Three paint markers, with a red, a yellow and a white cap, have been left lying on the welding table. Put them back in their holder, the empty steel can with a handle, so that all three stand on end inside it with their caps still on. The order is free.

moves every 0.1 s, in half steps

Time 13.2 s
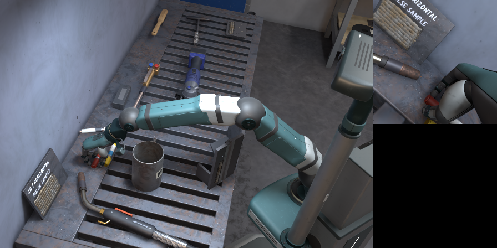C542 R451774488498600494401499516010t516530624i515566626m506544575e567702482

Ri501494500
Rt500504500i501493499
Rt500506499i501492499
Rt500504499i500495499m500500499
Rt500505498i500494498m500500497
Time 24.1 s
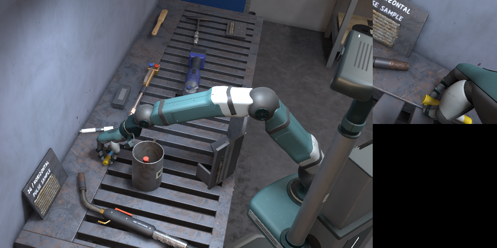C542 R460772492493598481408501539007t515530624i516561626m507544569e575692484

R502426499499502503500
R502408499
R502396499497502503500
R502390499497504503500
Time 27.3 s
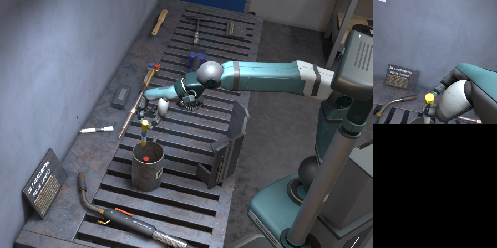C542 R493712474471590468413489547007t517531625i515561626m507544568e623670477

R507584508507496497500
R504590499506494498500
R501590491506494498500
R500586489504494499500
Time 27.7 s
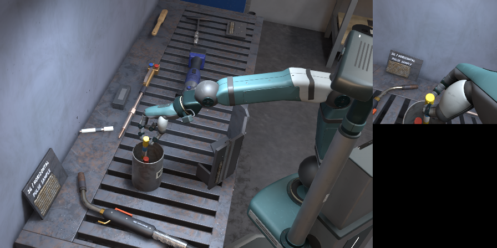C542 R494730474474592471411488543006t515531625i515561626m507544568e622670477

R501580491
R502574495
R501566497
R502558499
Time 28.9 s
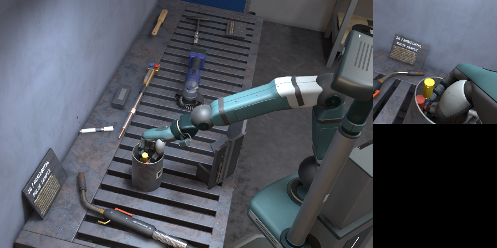C542 R494749473474592471410488542000t515535624i516557625m507544567e616671477

Rt500494500i500505500
Rt500494500i499508500m500500502
hold
Rt500497500m500500502
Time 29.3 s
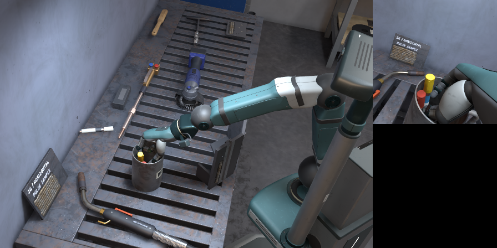C542 R494749473474592471410488542010t515529624i515565625m507544569e616671477

Rm500500502
Rm500500502
Rm499500502
Rm499500502
Rm500500502
R501498502m500500502
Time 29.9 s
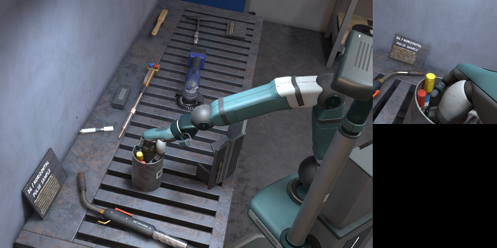C542 R494749473474592471410488542011t515528624i515566625m506543573e616671477

R503488507m500500502
R505476513500502500500
R504458516500504500500
R500446513
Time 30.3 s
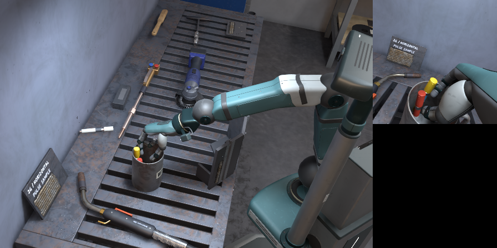C542 R495743475474592471411488544011t515528624i515566625m506543574e618671477

R498438511
R497442510500502500500
R498464505
R499486503
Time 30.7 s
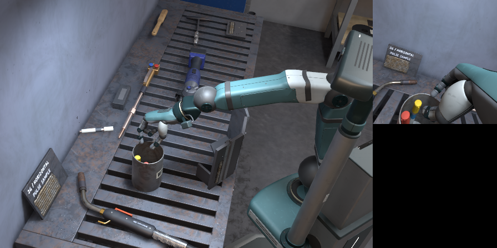C542 R494734476474592471411488544011t515528624i515566625m506543574e621670477

hold
hold
hold
hold
R487496528499506498500t500496500i500504500
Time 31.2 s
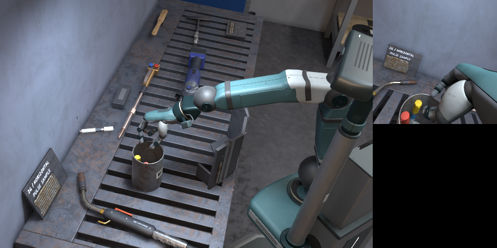C542 R494734477474592472411488545012t515528624i515566625m506543574e621670477

R471492560499514496500
R459494586496520495500i500503500
R455496598496522495500
R454504605497520497500
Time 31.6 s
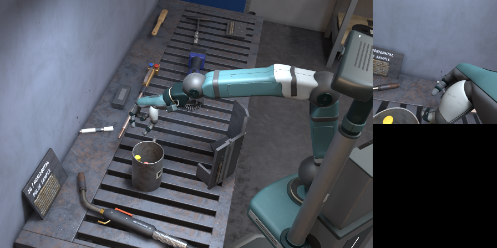C542 R486732494473592473418493556017t515524624i515570625m506543574e613672480

R453514607497520497500
R454530605497520497500
R459544601497518497500
R461556596499516496500
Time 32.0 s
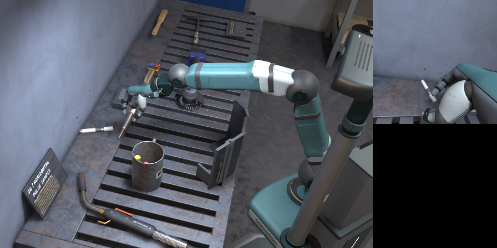C542 R476739514472592474426497567017t515524624i515570625m506543574e600677486

R463564591499514498500
R464572586497514499500
R467576583497514499500
R470570573497512499500
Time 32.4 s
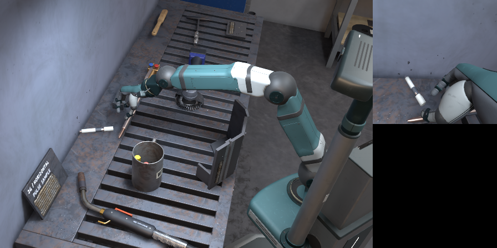C542 R469754530472593474432500574017t515524624i515570625m506543574e588685493

R476558560500508500500
R486534537
R496512517
hold
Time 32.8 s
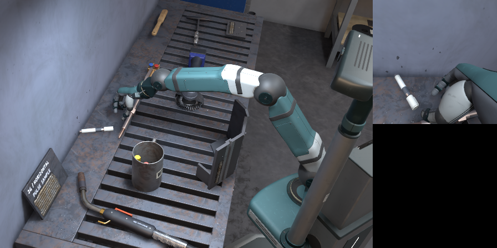C542 R466760537471593475434500575017t515524624i515570625m506543574e582690498

hold
hold
hold
R485518493494508507500
R467538485488514513500
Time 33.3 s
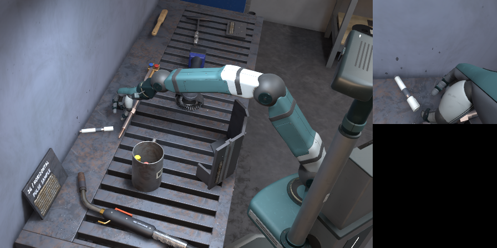C542 R464762536468591474437500577017t515524624i515570625m506543574e581690498

R459556481485516516500
R463556482487514516500
R477554489492508512500
R490548495
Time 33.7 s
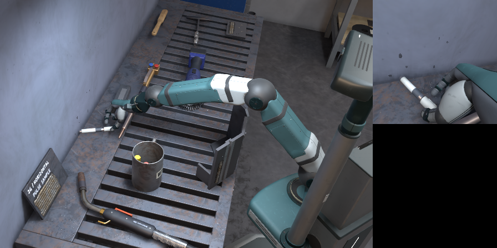C542 R457773533458586470443501582017t515524624i515570625m506543574e576696498

R497530499
R500510500
hold
Rt500504500i500496500m500500499
Rt500508499i501492499m500500497
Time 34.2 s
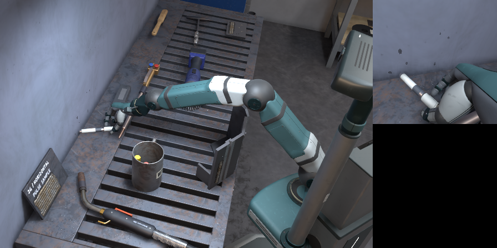C542 R457774533457585470443500582015t516526624i516568625m506543574e575697498

Rt500508499i501492498
Ri500494499m500500497
Rt499501500i499499500m500500497
R501502502500500500500m500500497
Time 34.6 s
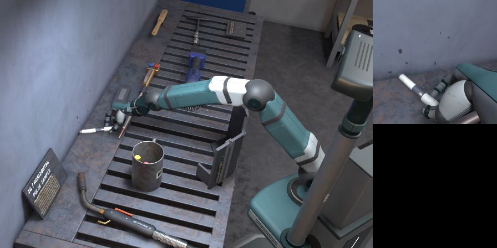C542 R457775533457585470443500582009t516530624i516563625m506543569e575697498

Rt499502500i500499500m500500497
hold
R500500500i500498500m500501499
R500486500t499503500
R500470500
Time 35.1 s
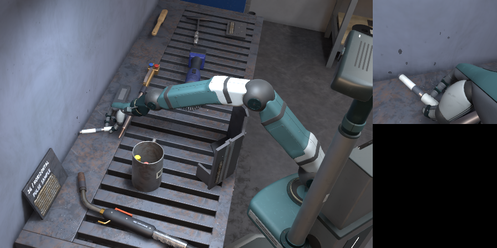C542 R457774533457585470443500582009t516530624i515564625m506544567e575696498

R502454499
R502446499502498499500i500496499
R502430499503496497500m500500501
R501414497507492495500
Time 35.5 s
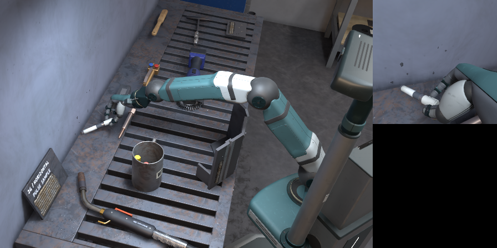C542 R457763533458586470442500581008t515531624i515563625m506544567e578693497

R500396496507490495500t501503499
R500390496508490493500
R500384496508490493500
R502384493509490495500
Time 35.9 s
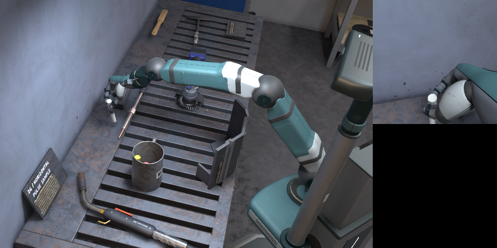C542 R458741532464589473436498577006t516532624i515562625m506544568e580691496

R505384490509488495500
R509388484510486492500
R520400467512482491500t500501500
R535416446514478491500
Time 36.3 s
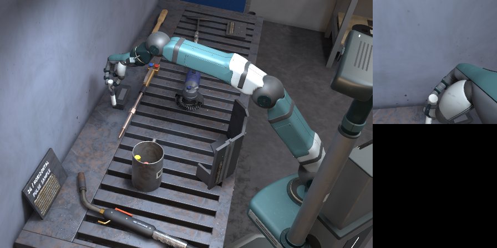C542 R460719529471593476429496570006t516532624i515562625m506544568e581690495

R551444425514474491500
R560468414514472491500t500502500
R563486406514470491500
R564492403514468491500
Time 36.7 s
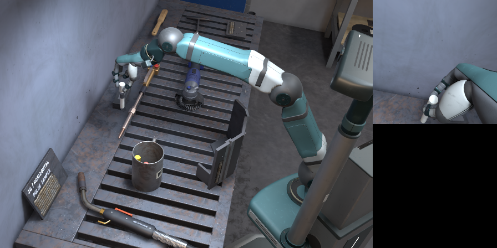C542 R472711513481596481416494555006t516531624i515562625m506544568e592681488

R565496405514468491500
R565496405514468491500t500503499
R566494403514466491500i501497500
R564494403514466491500
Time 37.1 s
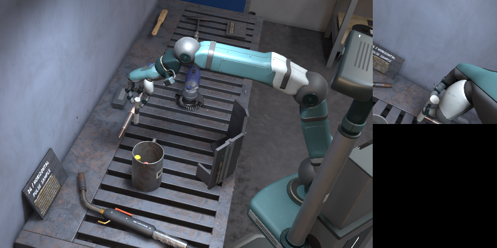C542 R486710494490599488406495533006t516532624i515562625m506544568e606674481

R556496415512470491500
R544498430509474495500i500496499m500500499
R526498456505484496500t500503500
hold
